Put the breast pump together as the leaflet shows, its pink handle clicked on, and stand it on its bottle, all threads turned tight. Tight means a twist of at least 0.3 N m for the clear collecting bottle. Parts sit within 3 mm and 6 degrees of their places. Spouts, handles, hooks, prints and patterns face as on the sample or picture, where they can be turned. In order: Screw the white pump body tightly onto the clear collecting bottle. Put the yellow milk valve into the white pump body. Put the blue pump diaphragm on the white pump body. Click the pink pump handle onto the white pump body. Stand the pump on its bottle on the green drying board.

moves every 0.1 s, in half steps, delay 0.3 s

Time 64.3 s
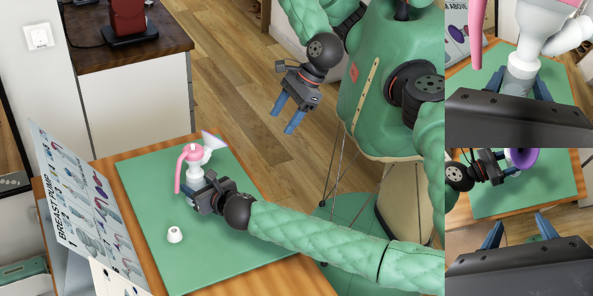C540 R534708520454588486463495593067e522606636 L476744506441527577579500561054e619715407

L503510502
hold
L501498503
L501496503498500499500
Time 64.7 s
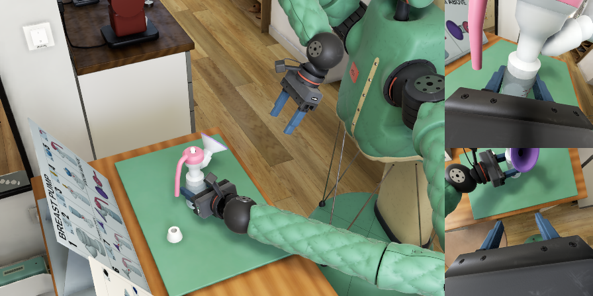C540 R534708520454588486463495593067e522606636 L475747506441527577579500561054e619716407

hold
L501496503
L501496503500500500515
hold
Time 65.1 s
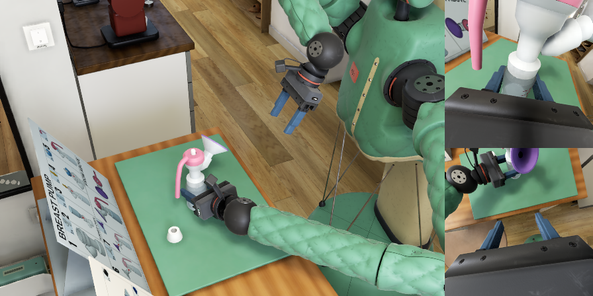C540 R534708520454588486463495593067e522606636 L476748506441527576579500561054e619716408

hold
hold
L502496501
L510494492
